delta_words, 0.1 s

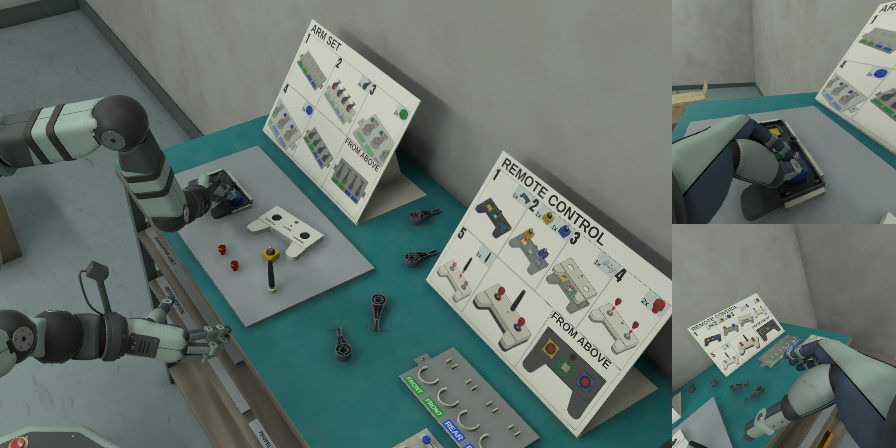R -199 835 745, 42 40 81, 85 13 -51, 81, tips 13 -10 103, 18 89 104, 3 90 105, -11 90 102. L -226 1060 1307, 67 61 43, 54 1 -84, 0, tips 16 -29 104, 14 -45 105, 6 -37 56, -8 -34 50. Base. Camera 1099, 0 66 75, 100 0 0

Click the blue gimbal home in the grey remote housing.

R right 2 away 2 tipaway 0 L right 1 down 20 near 1 tipnear 1 tipleft 1t497493498i501507497m500500500r500499498 B500500500
